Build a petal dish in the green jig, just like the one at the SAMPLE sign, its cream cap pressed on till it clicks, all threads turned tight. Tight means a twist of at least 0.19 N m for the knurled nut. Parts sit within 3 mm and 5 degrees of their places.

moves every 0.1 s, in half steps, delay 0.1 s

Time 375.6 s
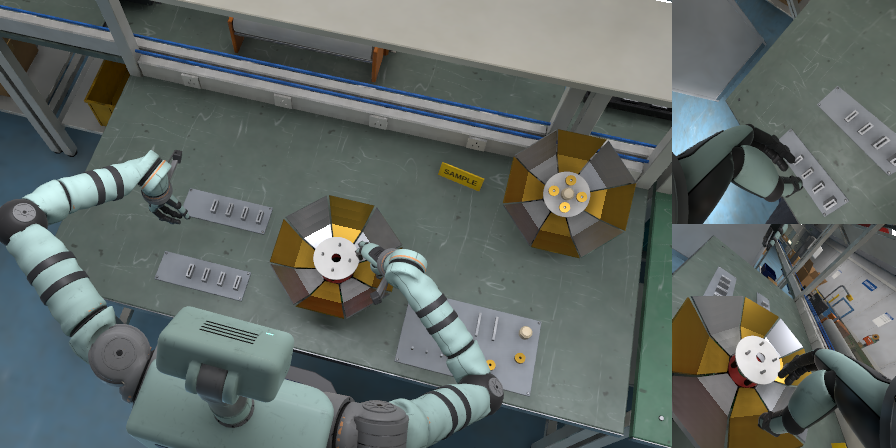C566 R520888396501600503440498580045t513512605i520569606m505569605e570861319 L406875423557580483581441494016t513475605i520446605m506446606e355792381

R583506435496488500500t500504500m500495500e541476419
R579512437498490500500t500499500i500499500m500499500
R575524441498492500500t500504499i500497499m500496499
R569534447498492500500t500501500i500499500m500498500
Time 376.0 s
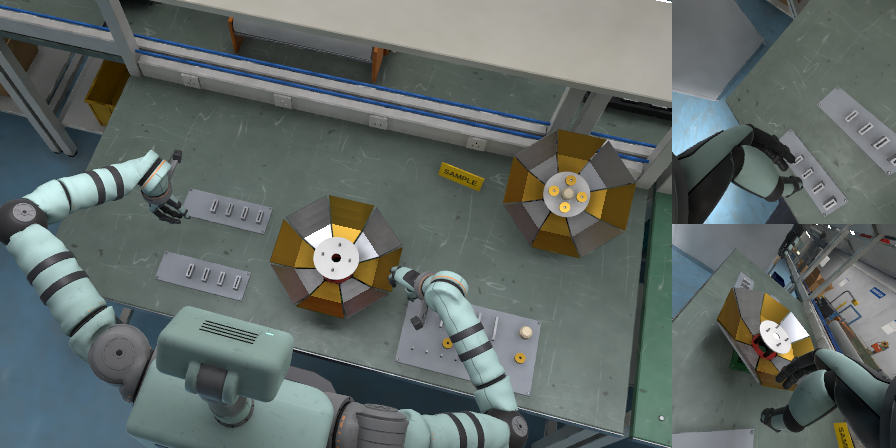C566 R538890382500600502434499575036t513515605i520563606m505563605e579856300 L406875423557580483581441494016t513475605i520446605m506446606e355792381

R563544451498494498500t500503500i500498500
R559552453498496498500t500506500i500497500m500497500e495508448
R555554455t500500501i500501500m500500501
R553554455498498500500t500499500i500501500m500501500
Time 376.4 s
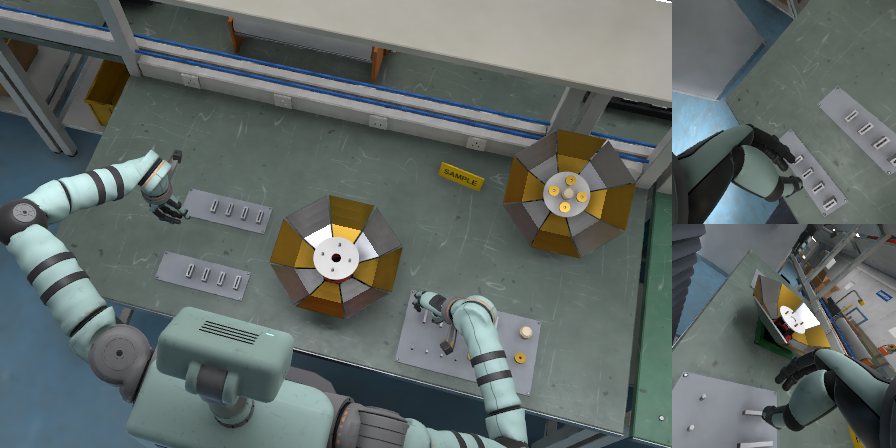C566 R552901371500600501431499572028t513519604i520560605m505561605e580855286 L407876423557580483581441494016t513475605i520446605m506446606e355792381

R551552457498496500500
R546546463
R534532474500498498500
R520518482
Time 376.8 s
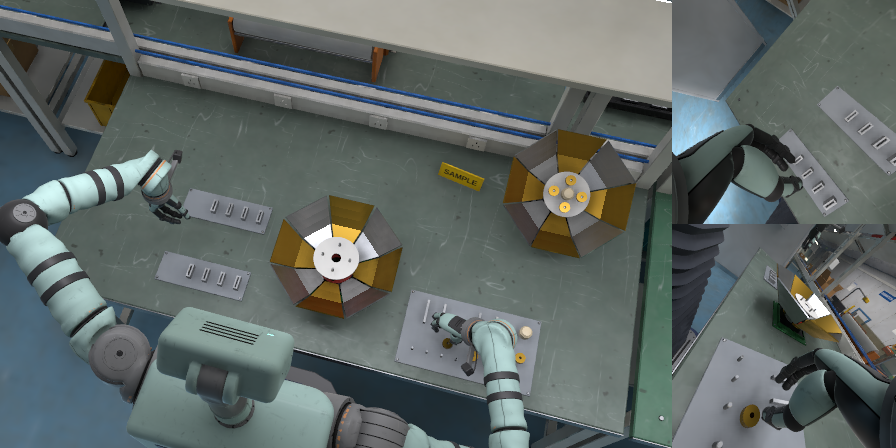C566 R563913363499600500429499571032t513517605i520561605m505562605e578857278 L407875423557580483581441494016t513475605i520446605m506446606e355792381

R508506490
hold
hold
hold
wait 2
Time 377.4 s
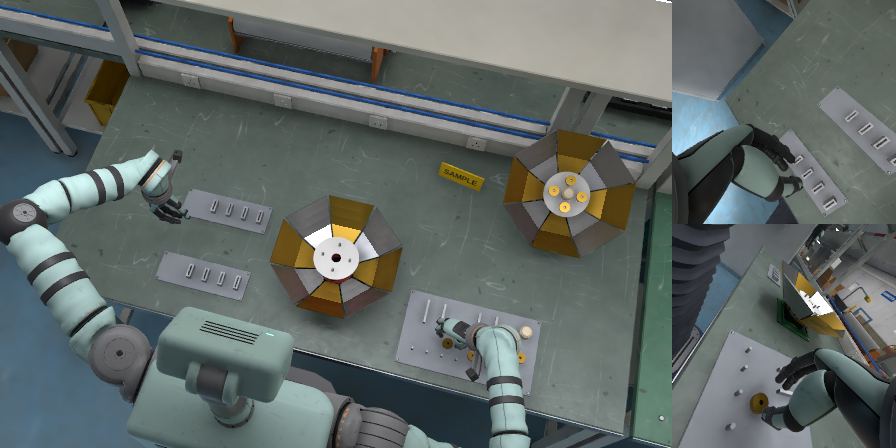C566 R564914362500600500429500570032t513517604i520561605m505562605e577857276 L407875423557580483581441494016t513475605i520446605m506446606e355792381

R498498500
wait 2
R498510498
R498524498
R498534500
R498536500
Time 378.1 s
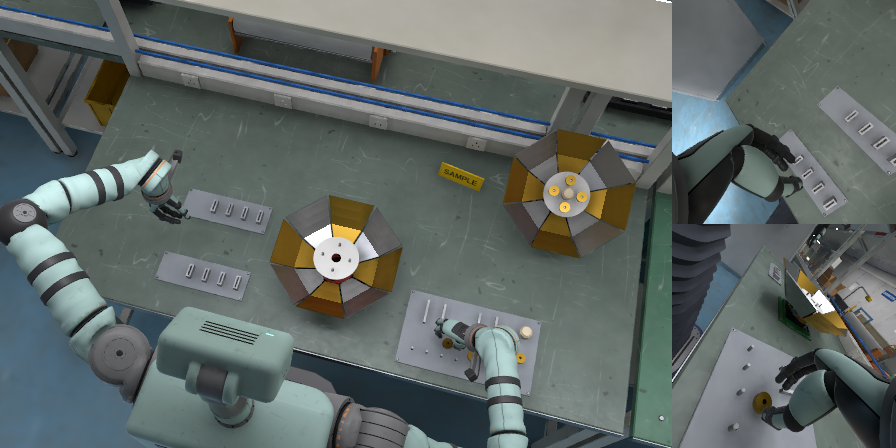C566 R564917362500600500429500570032t513517604i520561605m505562605e576859276 L407875423557580483581441494016t513475605i520446605m506446606e355792381

R498526498
R500514498
R498506498
R498500498
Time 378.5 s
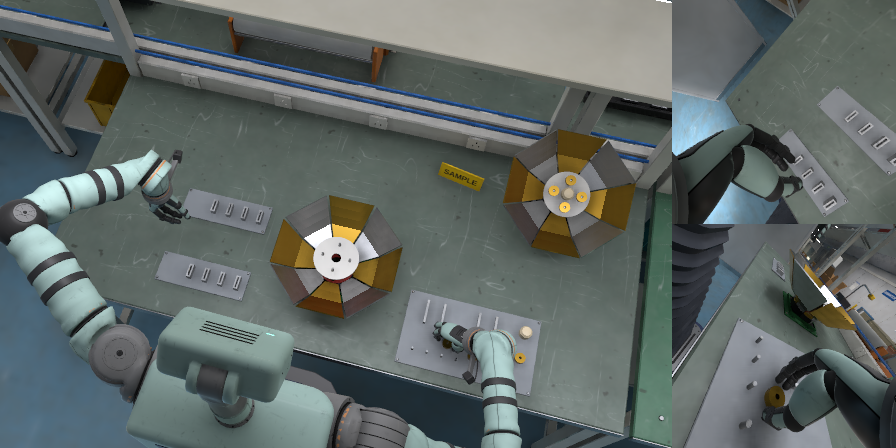C566 R564924362500600500429500570032t513517604i520561605m505562605e574862278 L407875423557580483581441494016t513475605i520446605m506446606e355792381

hold
Rt500503500i500497500m500497500
Rt500505500i500495500m500495500
Rt500505500i500495500
Rt500505500i500495500m500495500
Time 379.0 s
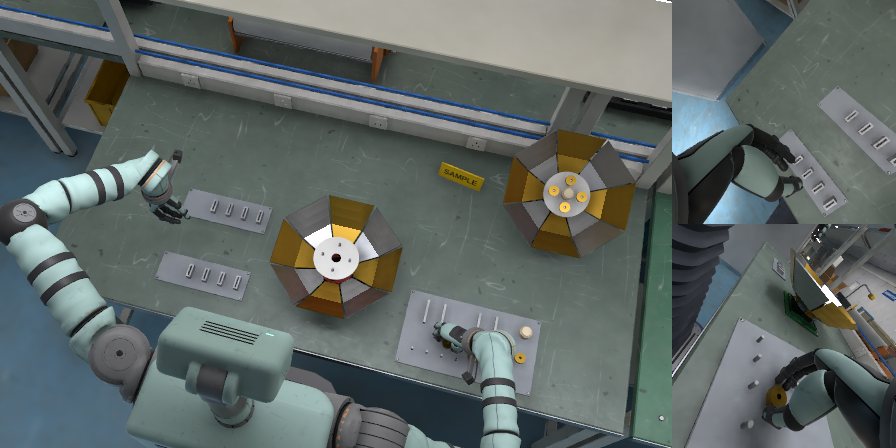C566 R564924362500600500429500570028t513519604i520559605m505560605e574862278 L407875423557580483581441494016t513475605i520446605m506446606e355792381

Rt500504500i500495500m500495500
Rt500504500i500495500m500495500
Rt500502499i500499499m500499499
Rt500506498i500498499m500498499
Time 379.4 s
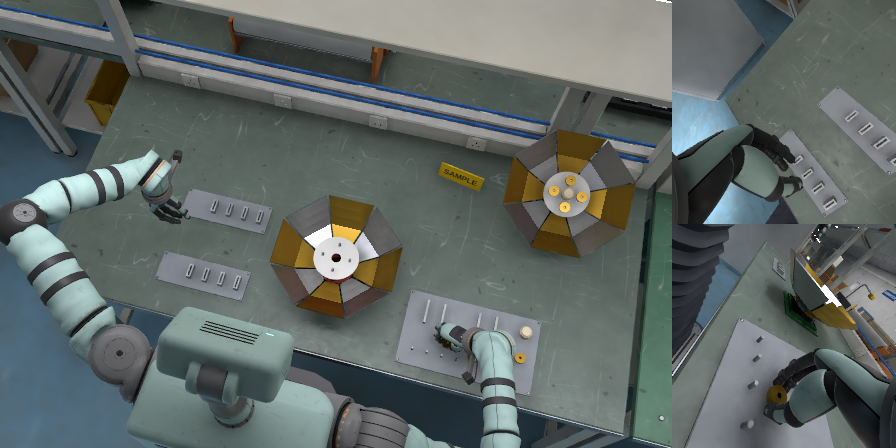C566 R564924362500600500429500570020t513522605i520554606m505555606e574862278 L407875423557580483581441494016t513475605i520446605m506446606e355792381

Rt501511497i499497498m500497498
Rt501511497i499495499m500496498
Rt501511497m500495498
hold
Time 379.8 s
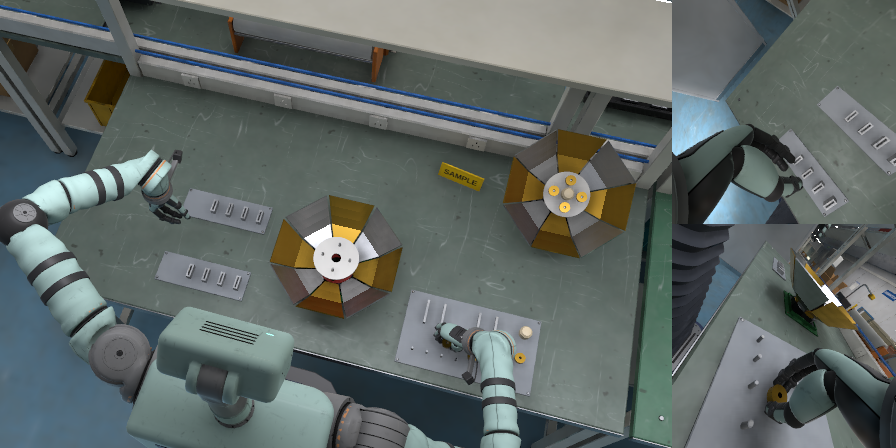C566 R564924362500600500429500570019t513524604i520554605m506556605e574862278 L407875423557580483581441494016t513475605i520446605m506446606e355792381

hold
R500486498
R500472498
R498448498
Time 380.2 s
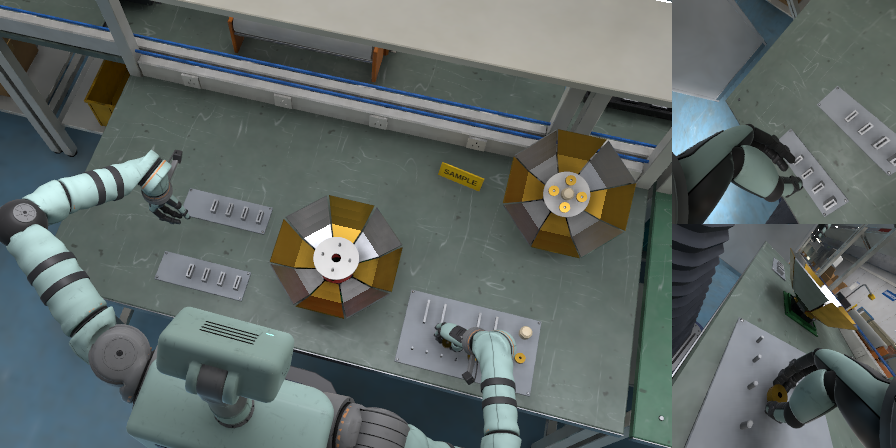C566 R564923362500600500429500570018t513524604i520554605m506556605e574862277 L407875423557580483581441494016t513475605i520446605m506446606e355792381

R500426498e522466494
R500410498e526458494
R498402498
R498404498
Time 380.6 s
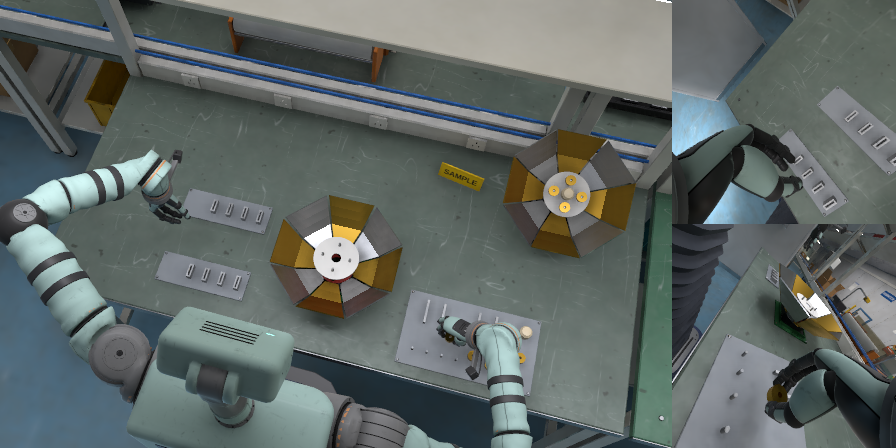C566 R564908362500600500429500571018t513524604i520554605m506556605e579854275 L407875423557580483581441494016t513475605i520446605m506446606e355792381

R500412500
R500434500
R500458498
R500478498
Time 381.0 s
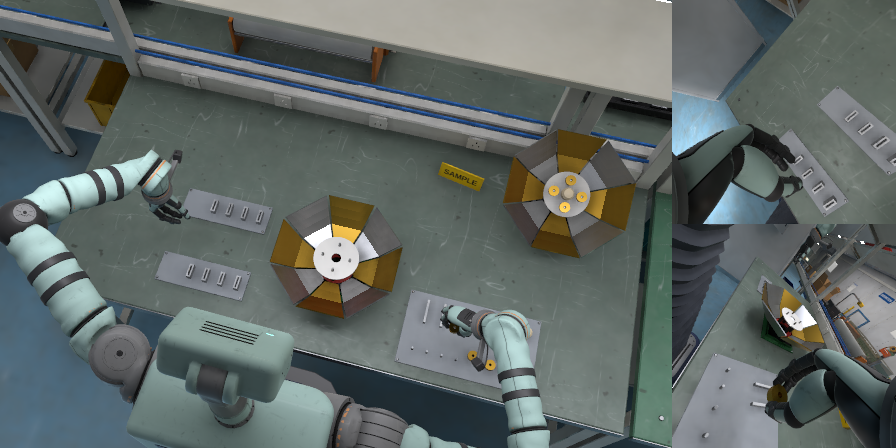C566 R564890362500600500429500571018t513524604i520554605m506556605e585843275 L407875423557580483581441494016t513475605i520446605m506446606e355792381

hold
hold
hold
B501501505
B503505518
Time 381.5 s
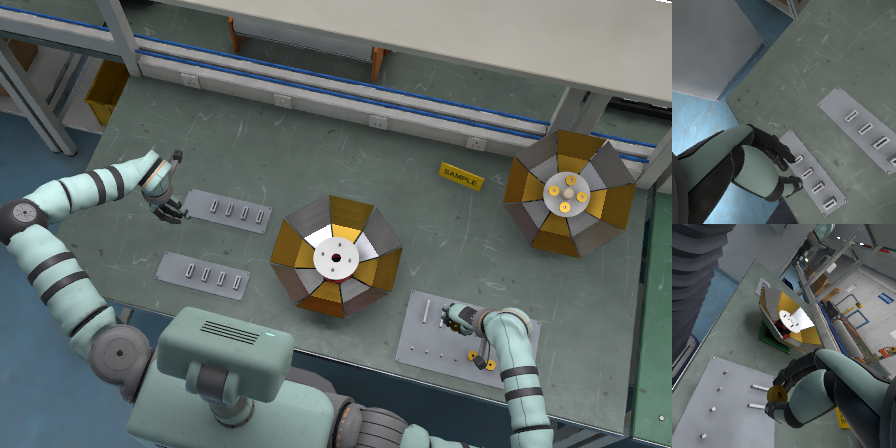C566 R564888362500600500429500570018t513524604i520554605m506556605e585841275 L407875423557580483581441494016t513475605i520446605m506446606e355792381

B506509535
B509512549
B511515558
B511515559
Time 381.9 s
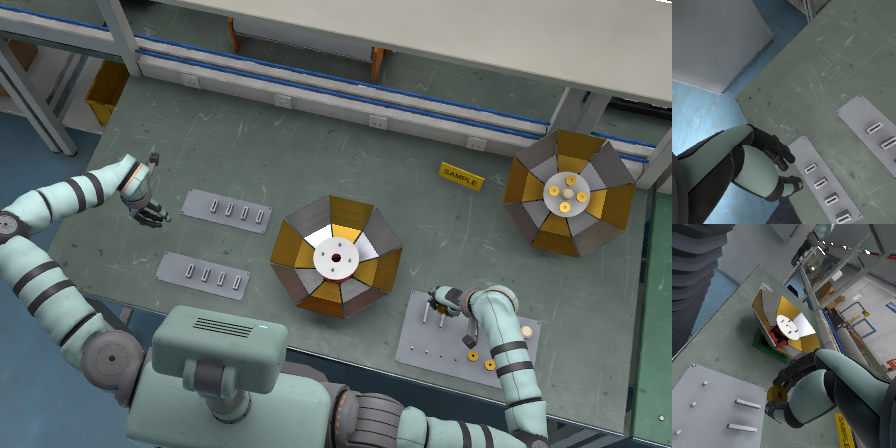C566 R555888375500600500422500563018t513524604i520554605m506556605e584841291 L392875421558581489581442502016t513475605i520446605m506446606e344793374

B509513552
B507510540
B504506523
hold
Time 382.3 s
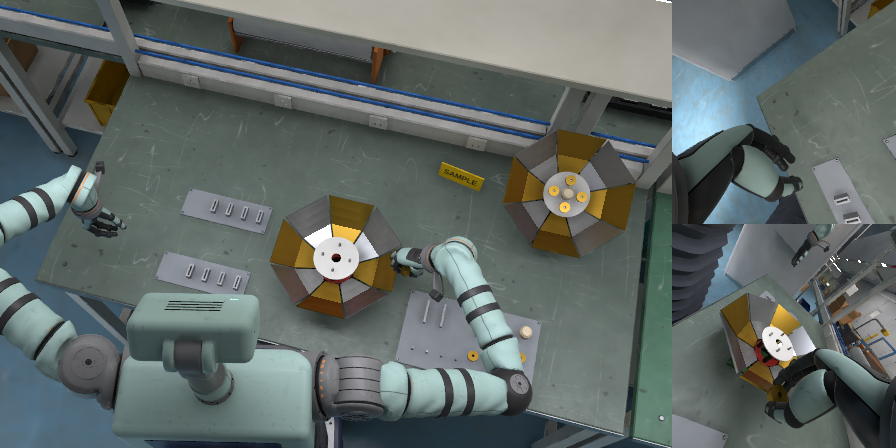C566 R536888396500600499413501550018t513524604i520554605m506556605e579841317 L368876415560580498579441515016t513475605i520446605m506446606e329792360

hold
hold
hold
hold
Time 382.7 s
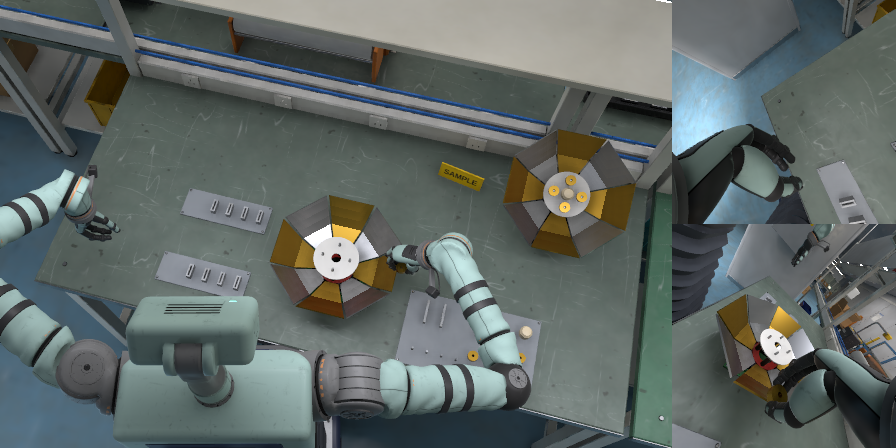C566 R535888397500600500413500549018t513524604i520554605m506556605e579841319 L367875414559580499579441516016t513475605i520446605m506446606e328792359

hold
hold
hold
hold
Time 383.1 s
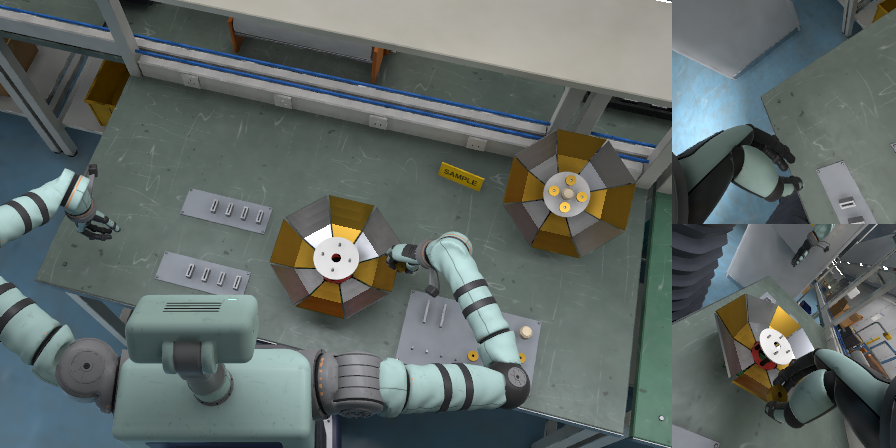C566 R535888397500600500413500549018t513524604i520554605m506556605e579841319 L367876414560580499579441516016t513475605i520446605m506446606e328792359

R500498498
R494498500500486500500
R482502504500462500500
R470504508500438500500
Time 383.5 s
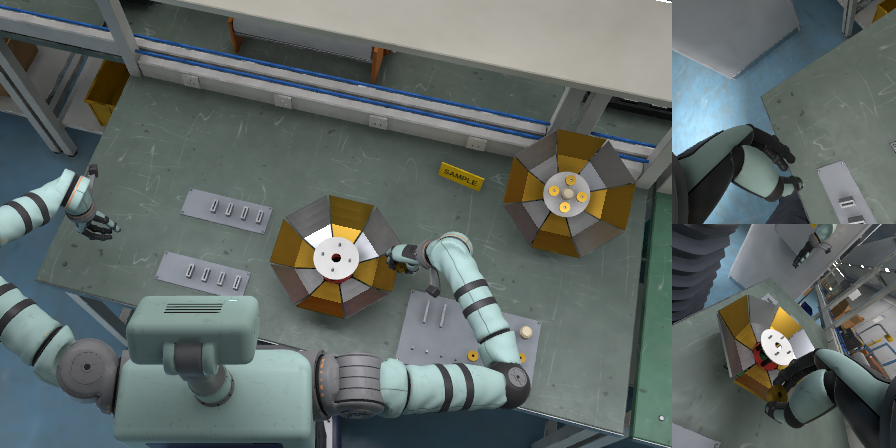C566 R534888397500600500411500545018t513524604i520554605m506556605e578841320 L367875414559580499579441516016t513475605i520446605m506446606e328792359

R462502511500418500500
R458498513500408500500
R456496513498406500500
R456494511498406500500
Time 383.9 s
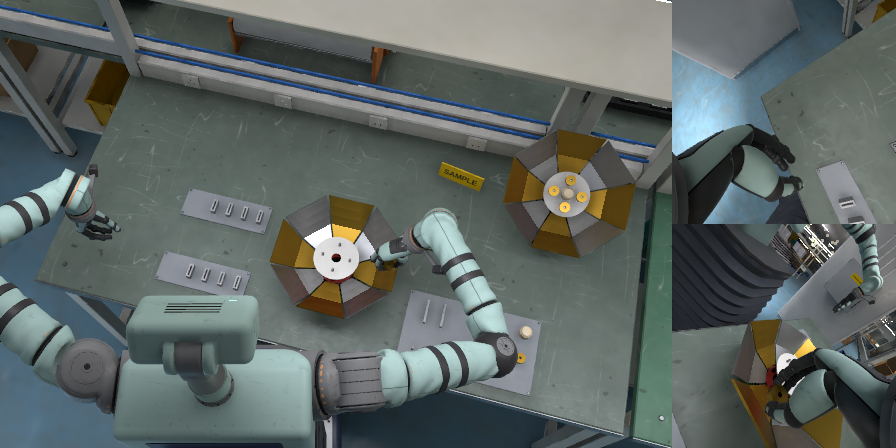C566 R527890399500600500401500488018t513524604i520554605m506556605e574844337 L367875414559580499580441516016t513475605i520446605m506446606e328792359

R456494511500404500500
R458496513500404498500
R458496513500406498500
R456496511500406498500e441470585
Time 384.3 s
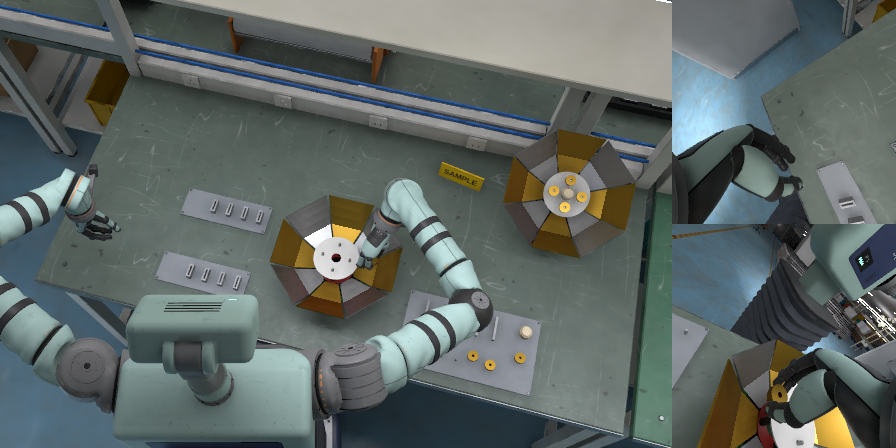C566 R517889403500600499436499423018t513524604i520554605m506556605e563843359 L367875414559580499580441516016t513475605i520446605m506446606e328792359

R456496511500404498500t501509498i499494498e441448583
R458496511500406498500e439438577
R458496511500406498500e435438567
R458496511500406500500e433444557
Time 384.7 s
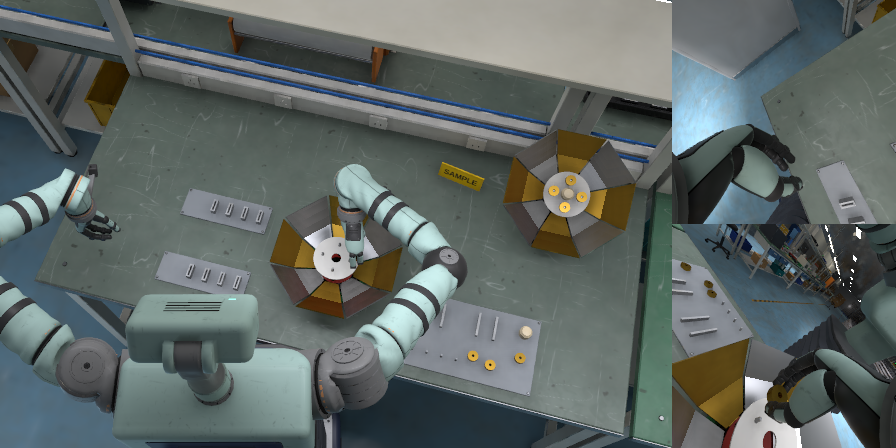C566 R508889406502600499504499400019t513524604i520554605m506555605e550833377 L367876414559580499579441516016t513475605i520446605m506446606e328792359

R458496511500406500500e435450547
R458496511502406498500e438462537
R460496511502404498500e448470527
R460498511500406500500e460490517
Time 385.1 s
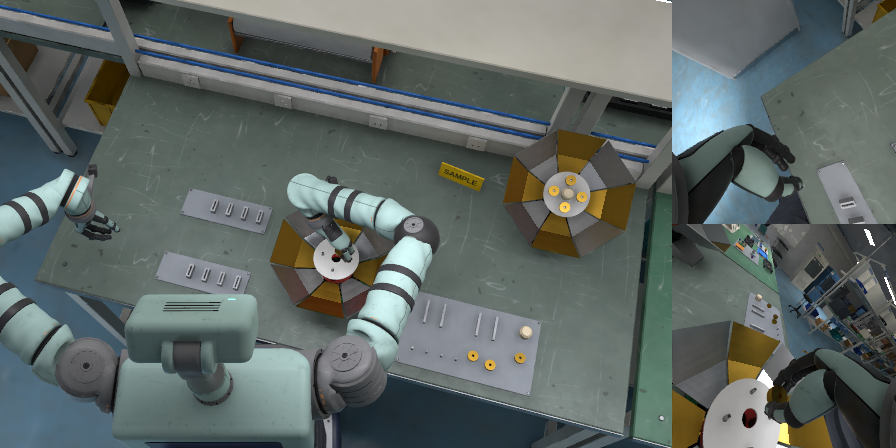C566 R498889409503600501571499429019t513523604i520553605m506555605e536822388 L366876414560580499579441516016t513475605i520446605m506446606e328792359

R460500509500410500500e470502510
R468510506502426500500e486518502
R480526504502452500500
R492534502500476502500
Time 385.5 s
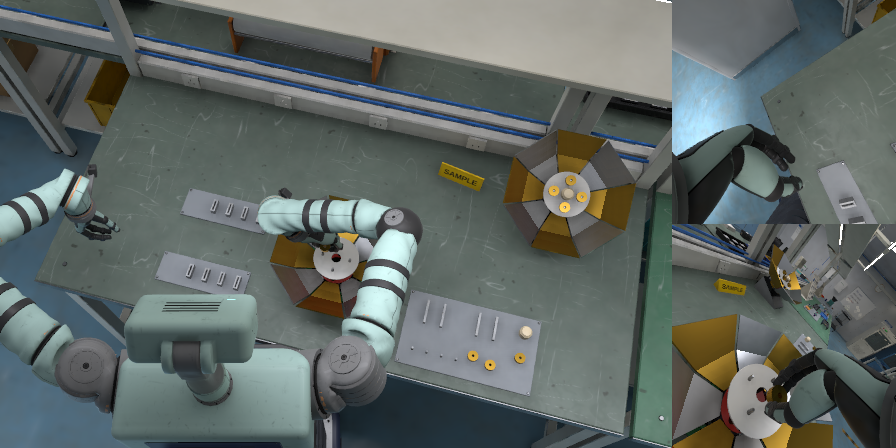C566 R489891412502600503599498489019t513523604i520553605m506555605e529822390 L366876414560580499579441516016t513475605i520446605m506446606e328792359

R500530498500492502500
R504520496
hold
hold
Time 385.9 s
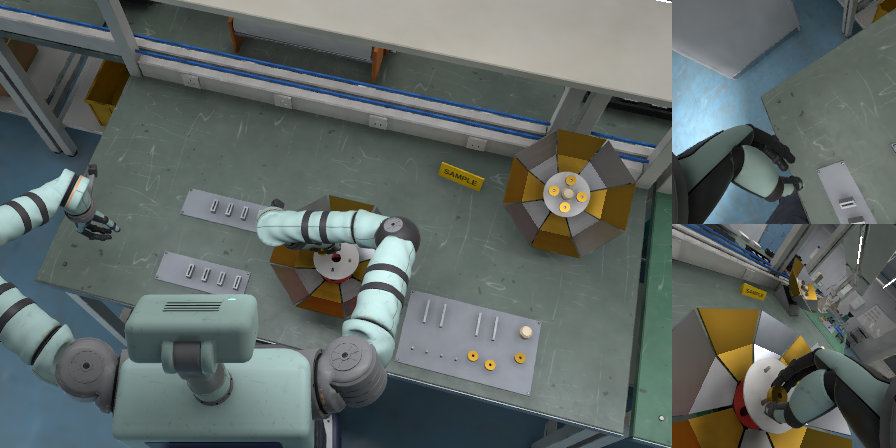C566 R488897412502600503600498501019t513523604i520553605m506555605e529829389 L366876414560580499579441516016t513475605i520446605m506446606e328792359

R500498498
hold
hold
hold
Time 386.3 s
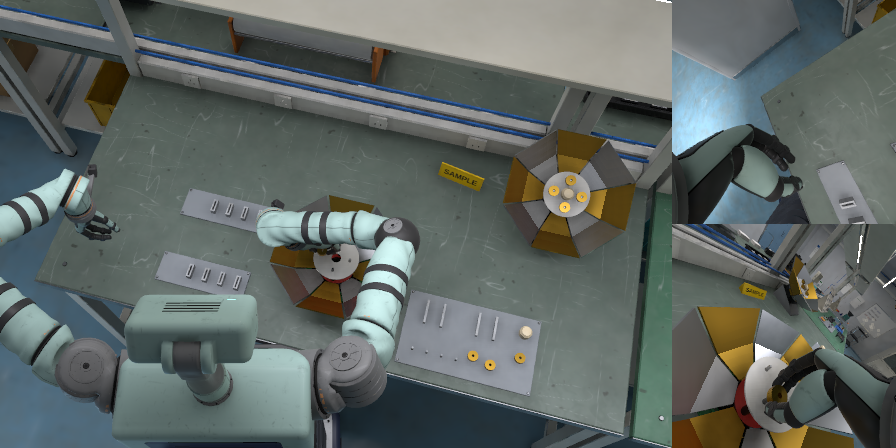C566 R488898412501600503600498500019t513523604i520553605m506555605e529830389 L366876414560580499579441516016t513475605i520446605m506446606e328792359

hold
R504496498
hold
hold
R502502500498498502500
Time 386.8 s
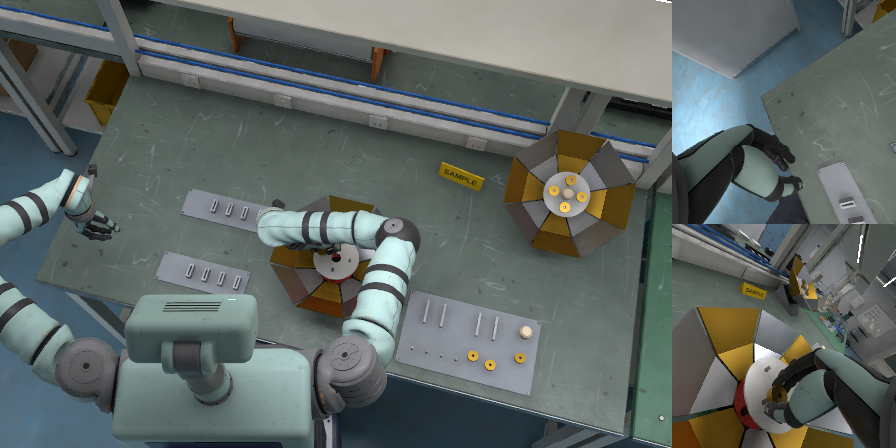C566 R488897412501600503600499500019t513523604i520553605m506555605e529830389 L366876414560580499579441516016t513475605i520446605m506446606e328792359

R502508502496498504500
R504512500
R502514498
R502510498
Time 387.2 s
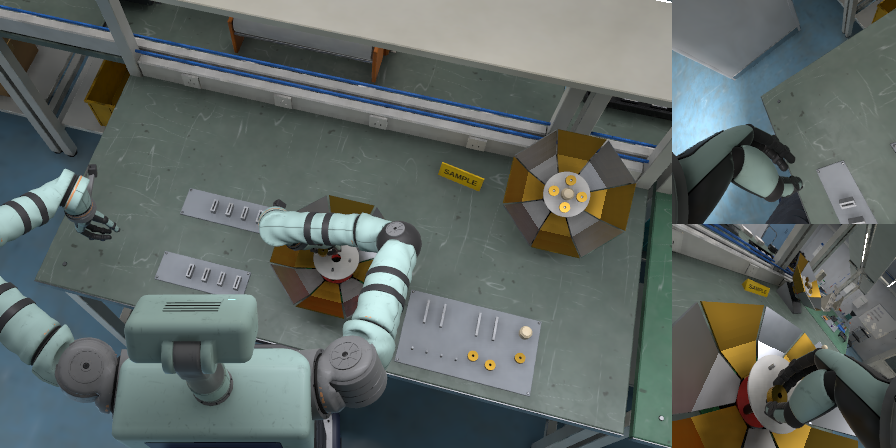C566 R488900412500600501600500501019t513523604i520553605m506555605e530832388 L366876414560580499579441516016t513475605i520446605m506446606e328792359

R502506498
hold
hold
hold
Re502524492
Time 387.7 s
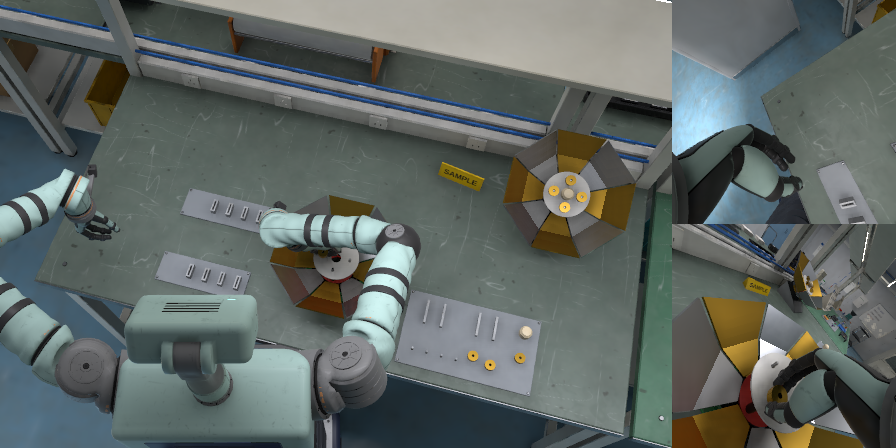C566 R488902412500600501600500501019t513523604i520553605m506555605e529834387 L366876414560580499579441516016t513475605i520446605m506446606e328792359

Re506540484
Re504542484
R502498498500514500500e496530490
R502498498500536500500
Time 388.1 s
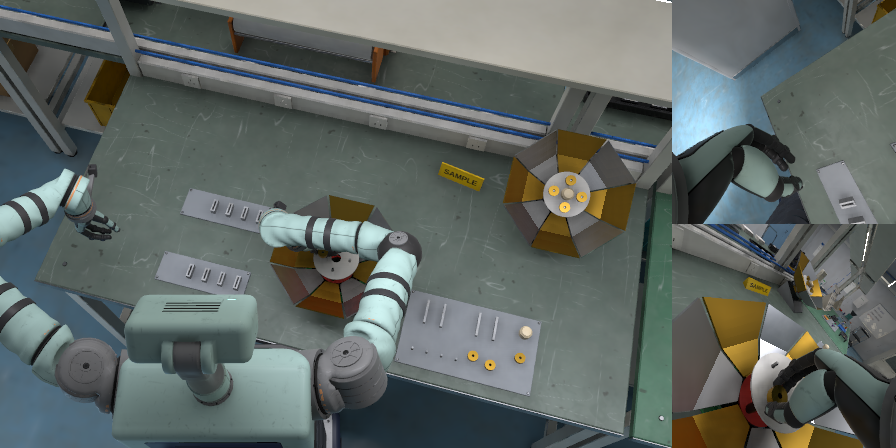C566 R488902412500600501600500501018t513523604i520553605m506555605e531840385 L366876414560580499579441516016t513475605i520446605m506446606e328792359

R502498498500560502500
R502498498500586502500
R502498498500602500500t503511497i500496499
R502498498500606500500e494490504
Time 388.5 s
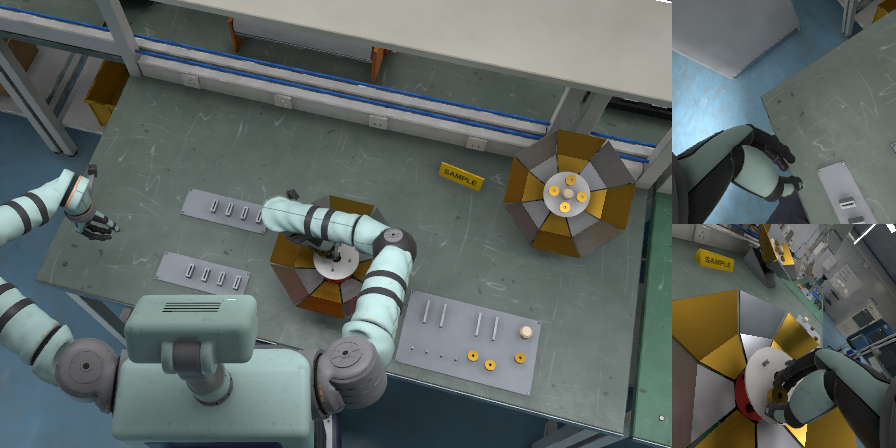C566 R489902412499600501590501457018t512523604i520553605m506555605e527837387 L366876414560580499579441516016t513475605i520446605m506446606e328792359

R502498498500606502500
R504498498500608502500
R504498498500606502500
R504498498500606502500
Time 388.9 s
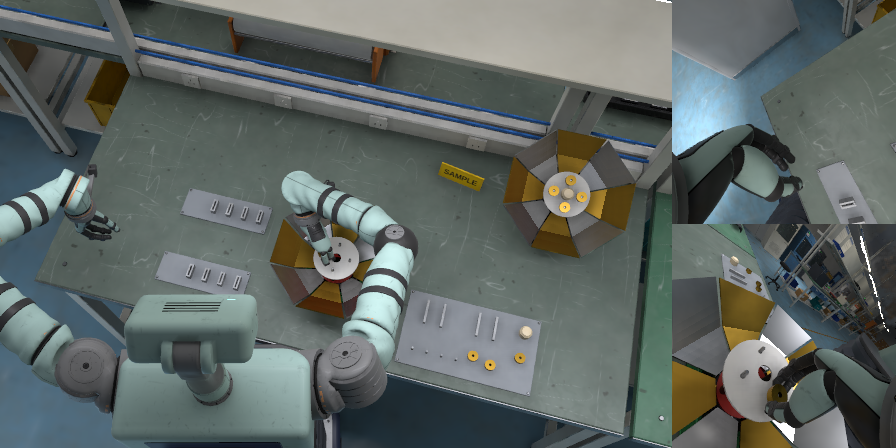C566 R489902412500600501529501404018t513524604i521554605m506556605e529835387 L366876414560580499579441516016t513475605i520446605m506446606e328792359

R504498496500606500500
R504498496500606500500
R502498496502606502500
R502498496502608502500
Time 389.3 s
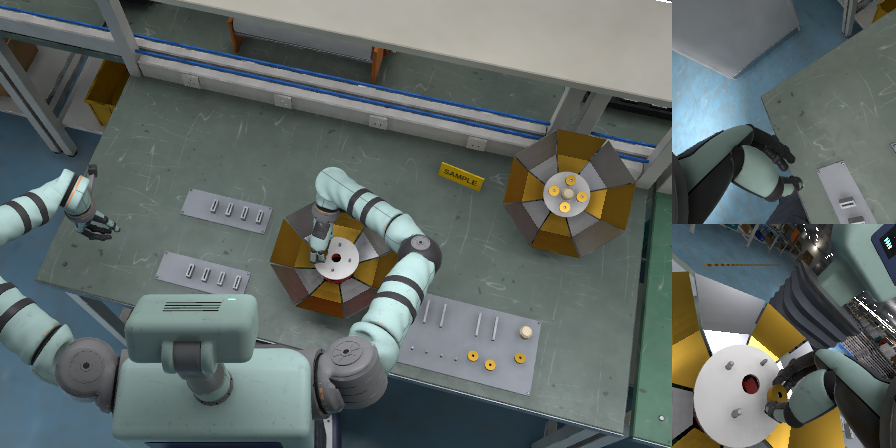C566 R489902412502600500449501414018t513524604i521554605m506556605e542837381 L366876414560580499579441516016t513475605i520446605m506446606e328792359

R502498496502608502500
R502500496502606502500
R502500496502606502500e557482451
R502500498502606500500
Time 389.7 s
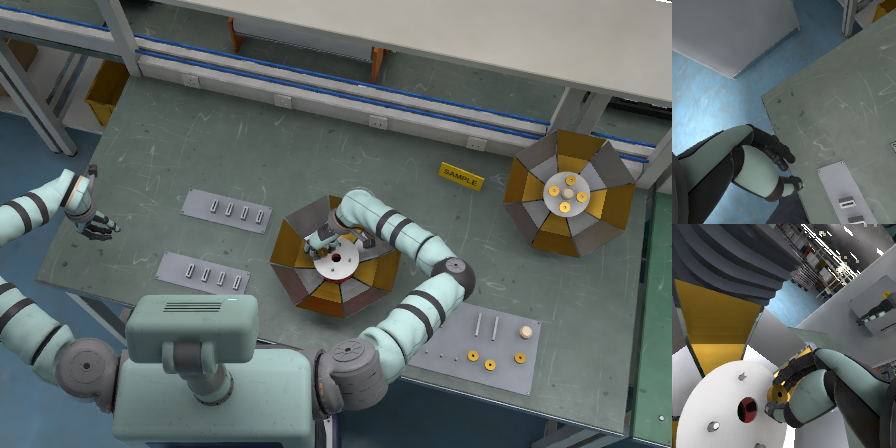C566 R489902412502600500402502480018t513524604i521554605m506556605e558837369 L367875414560580499579441516016t513475605i520446605m506446606e328792359

R502500496502602502500e534484468
R500498494502596502500e521526460
R498498494502594502500
R498500496502600502500
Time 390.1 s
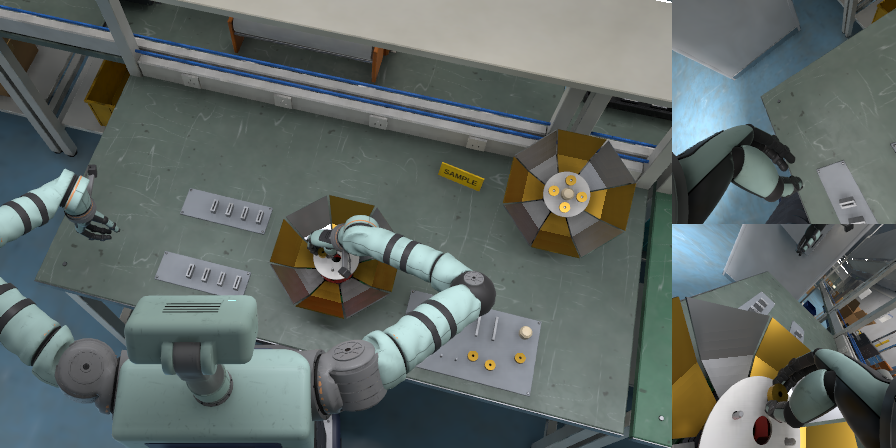C566 R489902412501600498417502555018t513524604i521554605m506556605e565836361 L366876414560580499579441516016t513475605i520446605m506446606e328792359

R498498498504606500500
R498498500504608498500
R500498500504608498500
R500498500502608498500
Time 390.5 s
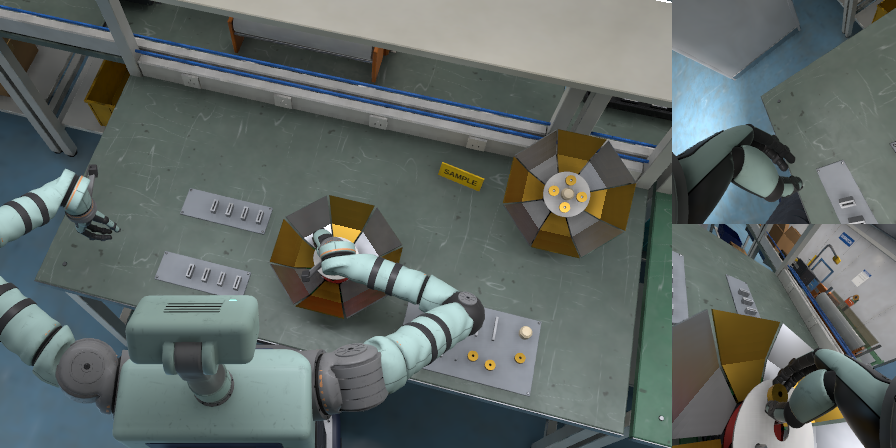C566 R488902412499600498481502598018t513524604i521554605m506556605e560852356 L367875414560580499579441516016t513475605i520446605m506446606e328792359

R500498500502608498500
R500496500502608498500
R498496502502600496500e333610454
R498496502502574496500e329588440
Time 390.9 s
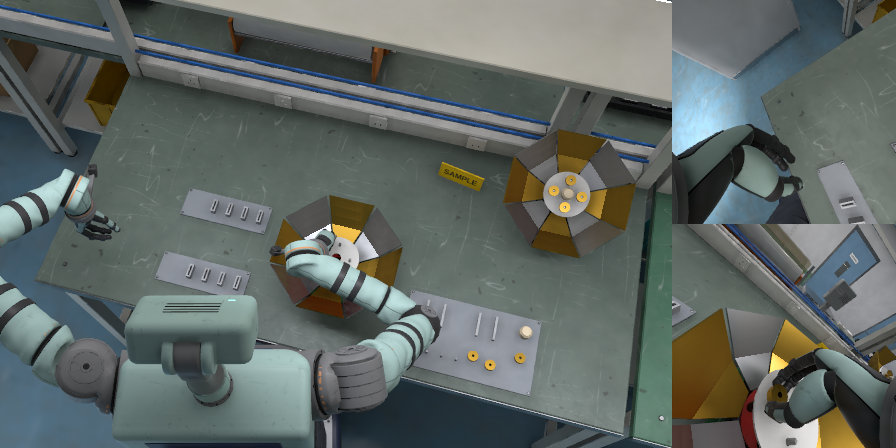C566 R488902412497600499560502580018t513524604i521553605m506555605e538873355 L367876414560580499579441516016t513475605i520446605m506446606e328792359

R500498498502548496500t502507498i499497499m500497499
R502498496500524496500t501502500i500499500m500499500
Rt501499500i500501500m500500499
Rt501498500i500502500m500501500
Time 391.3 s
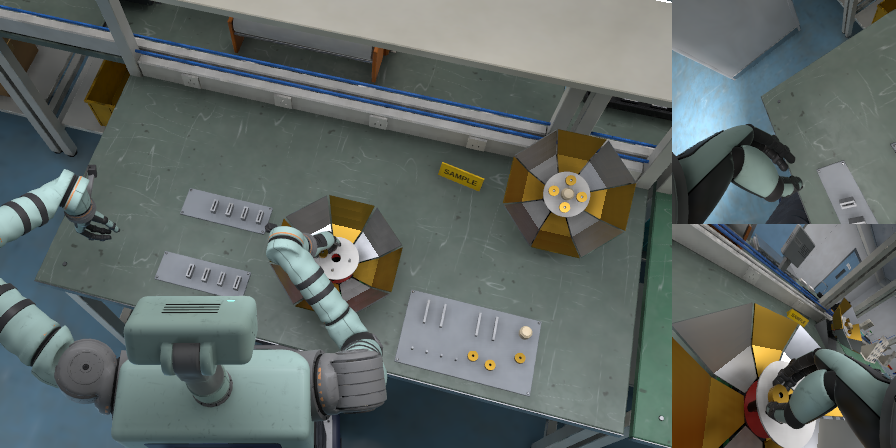C566 R488902412498600500587502550019t512524604i521554605m506556605e511885345 L366876414560580499579441516016t513475605i520446605m506446606e328792359

R504498498502500498500t501497500i500502500m500501500
Rt501497500i500503500m500502500
R502496498t501497500i500503500m500503500
Rt500498500i500504500m500502500
